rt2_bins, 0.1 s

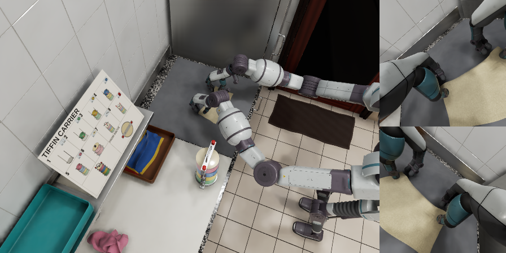R 937 -224 29, 0 1 -100, 99 17 0, 29, tips 21 34 153, 30 83 155, 6 83 154. L 959 -43 29, 0 0 -100, -98 18 0, 28, tips 21 -34 153, 30 -82 155, 6 -82 154. Base. Camera 616 904 1519, 21 -47 -86, -91 -40 0

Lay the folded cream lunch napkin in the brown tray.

0 128 128 126 128 128 128 194 128 128 128 128 128 128 128 128 128 128 128 126 128 128 128 193 128 128 128 128 128 128 128 128 128 128 128 128
